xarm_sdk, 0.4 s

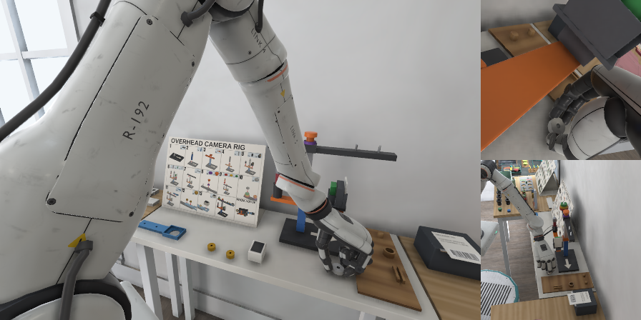R 605 -114 25, 0 -1 -100, 58 -81 0, 22, tips 21 43 176, 34 86 178, 9 87 178, -14 57 88, -30 56 79. Camera 74 -211 481, 72 62 -31, 65 -76 1
arm.set_servo_cartesian([604.9, -114.0, 24.6, 179.7, 0.4, 35.5])
arm.set_gripper_position(139)
arm.move_thumb(21.0, 42.9, 176.2)
arm.move_index(34.1, 85.8, 177.9)
arm.move_middle(9.0, 87.3, 177.9)
arm.move_ring(-13.7, 57.0, 87.8)
arm.move_little(-29.7, 56.4, 78.9)

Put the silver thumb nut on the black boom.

arm.set_servo_cartesian([578.4, -105.7, 64.2, 179.7, 0.5, 41.6])
arm.set_gripper_position(47)
arm.move_thumb(22.3, 57.4, 172.5)
arm.move_index(32.9, 79.3, 175.9)
arm.move_middle(8.0, 79.5, 174.6)
arm.move_ring(-13.6, 57.9, 82.5)
arm.move_little(-29.5, 57.5, 74.8)
